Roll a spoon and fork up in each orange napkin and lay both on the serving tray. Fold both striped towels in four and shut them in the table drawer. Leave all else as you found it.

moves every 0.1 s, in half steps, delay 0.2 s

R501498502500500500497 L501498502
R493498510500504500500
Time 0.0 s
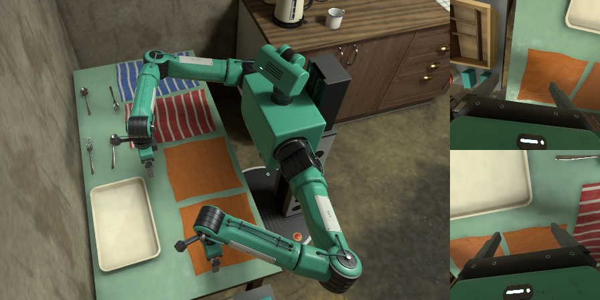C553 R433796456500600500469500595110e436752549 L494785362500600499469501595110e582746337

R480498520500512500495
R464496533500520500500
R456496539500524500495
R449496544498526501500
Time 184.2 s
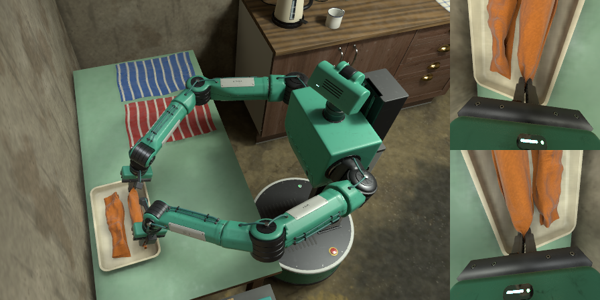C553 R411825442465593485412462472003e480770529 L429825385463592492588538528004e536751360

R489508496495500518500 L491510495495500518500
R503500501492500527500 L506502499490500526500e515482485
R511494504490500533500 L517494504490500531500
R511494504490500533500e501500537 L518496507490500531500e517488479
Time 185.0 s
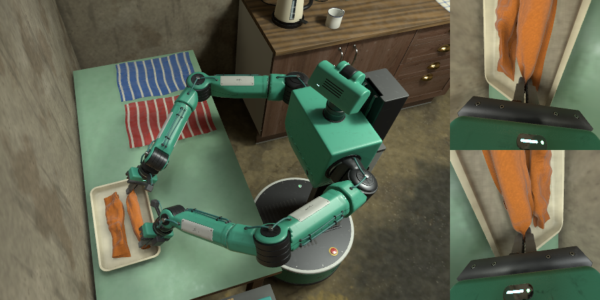C553 R410828441440577478427436477003e480772539 L430828385438577484573564523004e540749354

R511498504496500515500 L515498504494500516500
R508498503495500513500 L513498505497500512500
L508500503499500507500
hold
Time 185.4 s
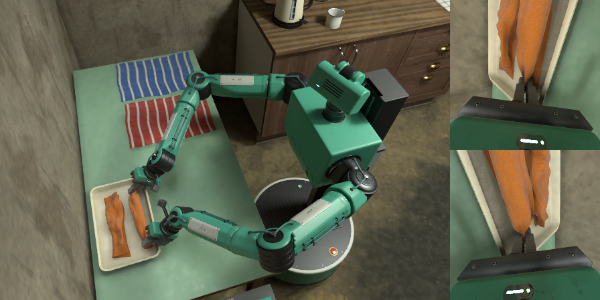C553 R412828442432569475434428480003e480773542 L432828386430569482566572520004e542750351

hold
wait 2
R503498501
hold
R503498501501500502510 L503498501500500500510
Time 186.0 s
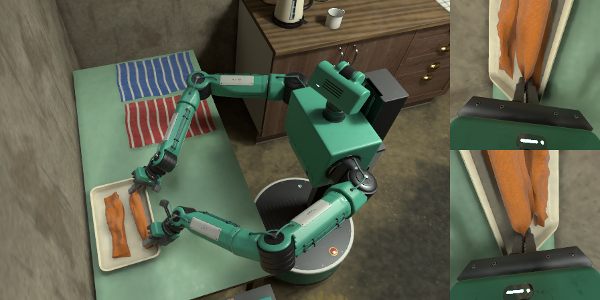C553 R412828442431568475435427480003e480774542 L432828386429568482565573520004e542751351

R503496501500500500505 L503496501500500500504
R504494500499500498508 L504492500500500500507
R505490502 L505492502
R508486503501500497503 L508488503501500497503
R511482504503500497500 L511484504500500496500
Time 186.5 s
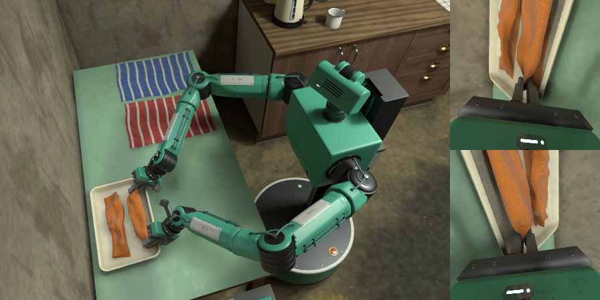C553 R412828442432569475434427480014e480773542 L433828386430569482566573520014e543750351

R515478504502500495503 L512478503502500495503
R518474507502500495500 L516472506502500495500
R520470506501500493500 L517472508501500493500e502476505
R516470506501500493500 L512472508501500493500
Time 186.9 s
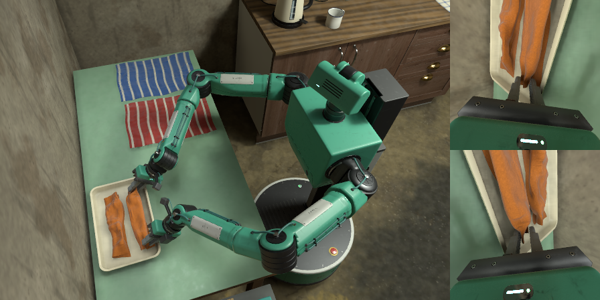C553 R414824443434571476432430479020e480771544 L434824387432571483568570521020e544747350

R511476504502500495500 L505474507502500495500
R507488501
R504494498500500500503 L503494501502500499503
L503498501500500500500
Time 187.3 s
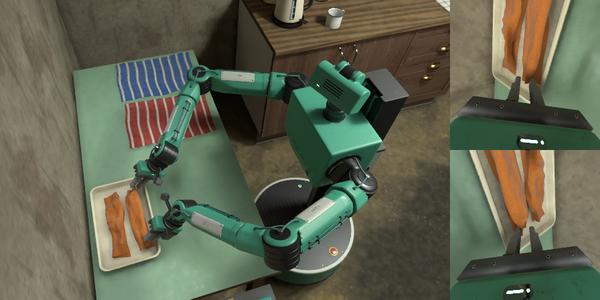C553 R417819444437574477429433478020e480768545 L436819388435574484571567522020e545743351

hold
hold
hold
R496492500502500495500 L493492503502500495500
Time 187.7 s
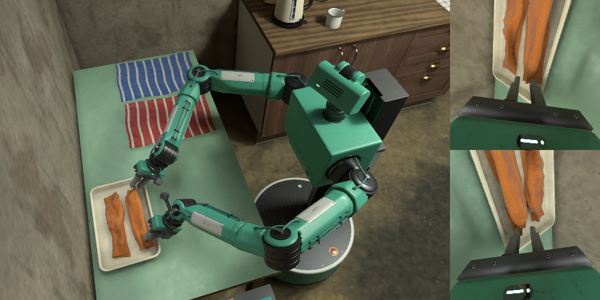C553 R417819443437574477429433478023e480768545 L436819388435574484571567522023e545743351

R489484496503500488505e498484477 L482484508504500489505e490502513
R482480495504500483500 L472480510504500485500e473498534
R480482494505500482500 L468484512505500482500
R478486494506500484500 L466484513504500483500
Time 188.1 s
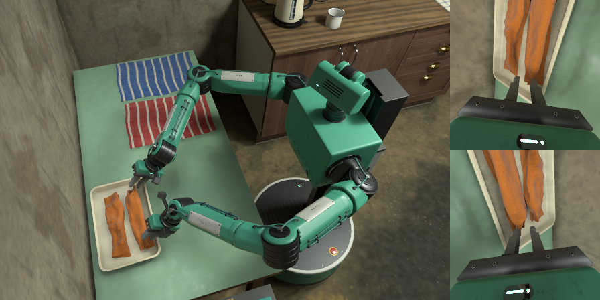C553 R415817443441578478426437477028e480765542 L434817389439578485574563523028e542742354

R477486493505500487503 L467488510504500485503
R476492491502500490500 L468492507502500490500
R474496492501500493500 L467498506502500495500
R472502491502500495500 L462502508503500497500
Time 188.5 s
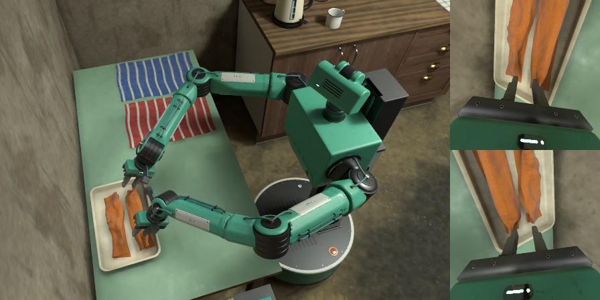C553 R410815441450584481419447475031e480764534 L426815391448585487581553525031e536745361

R468504492502500495503 L459506507502500495500
R467508490502500495500 L458506508502500495500
R467508490502500495500 L458506508502500495503
R469506490502500495500 L461506506502500495500
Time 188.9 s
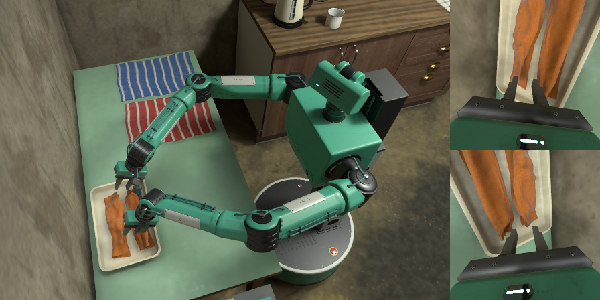C553 R403815439454587482417451474034e480766526 L418816392452587489583549526031e530751369

R474502492502500495500 L467506506500500496500
R487500495 L482502504
R497498499
hold
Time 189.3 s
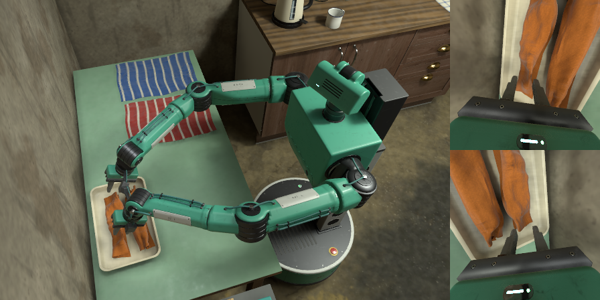C553 R397817437458589483415455473034e481767517 L409818394456589490585545526034e525757379

hold
hold
hold
hold
